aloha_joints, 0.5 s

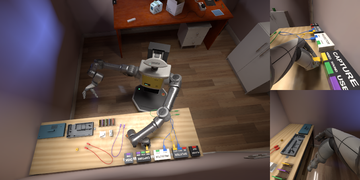R joints -11 86 50 119 -117 98 -81, 464 -541 244, 55 15 -82, 25 -97 0, 104, tips 9 -10 133, 25 112 135, 6 113 135, -11 113 131. L joints 98 14 -101 41 -104 105 -10, 748 93 31, 47 27 -84, 46 -89 -3, 6, tips 16 -35 134, 17 -67 135, 7 -48 68, -11 -46 60. Torso joints 454. Base. Camera 806 35 1335, -43 -15 -89, -26 96 -3
[1.709, 0.241, -1.754, 0.724, -1.816, 1.841, -0.181, 0.06, 0.016, -0.035, 0.134, 0.017, -0.067, 0.135, 0.007, -0.048, 0.068, -0.011, -0.046, 0.060, -0.187, 1.507, 0.867, 2.070, -2.038, 1.719, -1.420, 1.00, 0.009, -0.010, 0.133, 0.025, 0.112, 0.135, 0.006, 0.113, 0.135, -0.011, 0.113, 0.131, 0.454, 0.000, 0.000, 0.000]

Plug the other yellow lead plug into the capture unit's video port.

[1.710, 0.250, -1.754, 0.753, -1.814, 1.845, -0.157, 0.00, 0.019, -0.058, 0.126, 0.020, -0.043, 0.126, 0.007, -0.048, 0.068, -0.011, -0.045, 0.061, -0.187, 1.509, 0.866, 2.070, -2.038, 1.719, -1.419, 1.00, 0.009, -0.010, 0.133, 0.025, 0.112, 0.135, 0.007, 0.113, 0.135, -0.011, 0.113, 0.131, 0.454, 0.000, 0.000, 0.000]
